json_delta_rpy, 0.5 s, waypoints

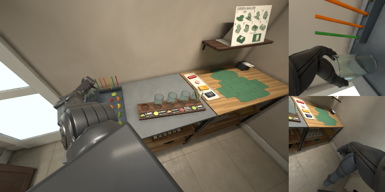R 387 -389 1310, 0 0 -100, 100 0 0, 81, tips 13 -10 103, 18 89 104, 3 90 105, -11 90 102, -24 88 86. L 115 855 988, -50 31 -81, -53 -85 0, 69, tips 12 2 104, 20 -80 105, 5 -79 105, -8 -34 55, -18 -33 50. Base. Head 50 48. Camera 102 61 1586, 43 51 -74, 76 -64 0

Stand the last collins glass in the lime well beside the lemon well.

{"right": {"position": {"x": -0.3, "y": -0.2, "z": -0.1}, "rotation": {"roll": 0.1, "pitch": 0.0, "yaw": 0.0}}, "left": {"position": {"x": -0.7, "y": -0.6, "z": 11.1}, "rotation": {"roll": 0.0, "pitch": -0.1, "yaw": 0.0}, "grip": 0.63, "thumb": {"thumb_x": 2.0, "thumb_y": -21.0, "thumb_z": 1.4}, "index": {"index_x": -1.1, "index_y": 10.4, "index_z": 1.4}, "middle": {"middle_x": -0.1, "middle_y": 8.6, "middle_z": 0.0}, "ring": {"ring_x": 0.0, "ring_y": 0.0, "ring_z": -3.3}, "little": {"little_x": 1.6, "little_y": 0.0, "little_z": -3.4}}, "base": {"forward": -0.1, "left": 0.0, "turn_left": 0.0}}
